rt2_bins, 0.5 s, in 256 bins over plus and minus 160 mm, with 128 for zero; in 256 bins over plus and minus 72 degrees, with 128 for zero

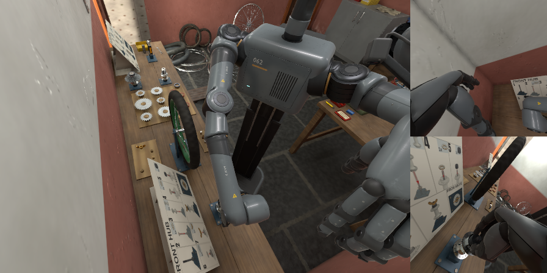R 482 64 154, 0 0 -100, -57 -82 0, 17, tips 16 26 123, 25 61 125, 6 59 124, -14 43 56. L 561 234 641, 0 0 -100, -100 0 0, 96, tips 17 13 122, 29 -106 123, 6 -107 125, -18 -107 121. Base. Camera 757 111 892, -53 -32 -79, -56 83 5

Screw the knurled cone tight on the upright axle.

0 128 128 128 128 128 127 196 125 108 134 129 139 131 128 136 131 128 128 128 128 128 128 128 128 128 0 128 128 128 128 128 128 128 128 128 128 128 128 128 128 128
